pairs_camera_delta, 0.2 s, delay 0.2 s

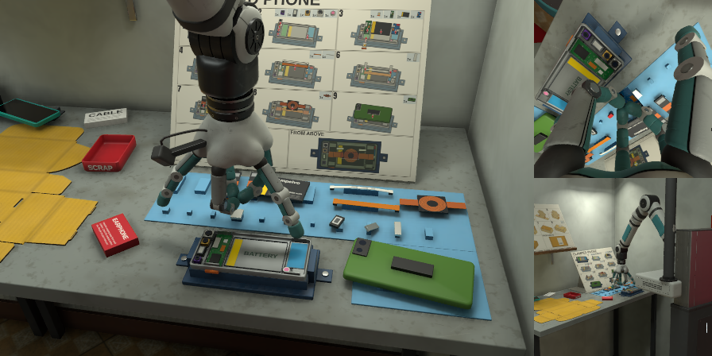R -44 37 710, 1 82 58, 35 -55 76, 4, tips 0 -10 132, 100 -33 139, 7 8 133, -7 8 133, -101 -33 138. Base. Camera 485, -4 -82 -57

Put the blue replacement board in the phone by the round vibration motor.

position x=+61 y=+32 z=-51 rotation rx=-0.4 ry=-8.2 rz=+0.0 grip=-4 thumb thumb_x=+0 thumb_y=+2 thumb_z=-2 index index_x=-3 index_y=+1 index_z=+2 middle middle_x=-3 middle_y=-3 middle_z=-3 ring ring_x=+3 ring_y=-2 ring_z=-2 little little_x=+5 little_y=+1 little_z=+3 | base forward=+0 left=+0 turn_left=+0.0
